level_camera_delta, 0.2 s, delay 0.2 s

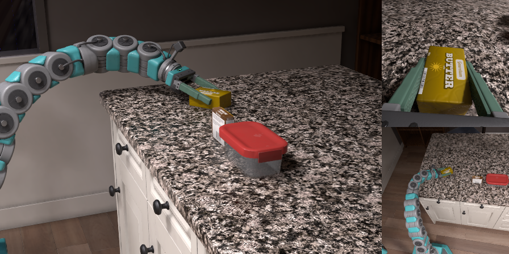R 51 472 1599, 78 34 -53, -56 0 -83, 61. Camera 1409, -1 33 94, 100 3 0

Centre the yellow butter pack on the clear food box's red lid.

R507459455500500500496
